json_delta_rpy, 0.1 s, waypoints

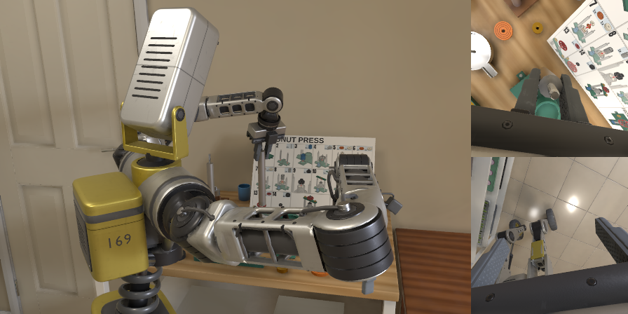R 330 -270 214, 0 0 -100, -7 -100 0, 110. L 493 375 254, 1 38 -93, 100 -1 0, 24. Base. Camera -223 -931 720, 41 86 -30, 90 -44 -3

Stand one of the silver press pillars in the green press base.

{"right": {"position": {"x": -0.3, "y": -0.2, "z": -0.1}, "rotation": {"roll": -0.3, "pitch": 0.0, "yaw": 0.3}}, "left": {"position": {"x": 57.6, "y": -101.7, "z": 12.2}, "rotation": {"roll": -0.3, "pitch": 0.0, "yaw": -3.3}, "grip": 0.13}, "base": {"forward": 0.0, "left": 0.0, "turn_left": 0.1}}
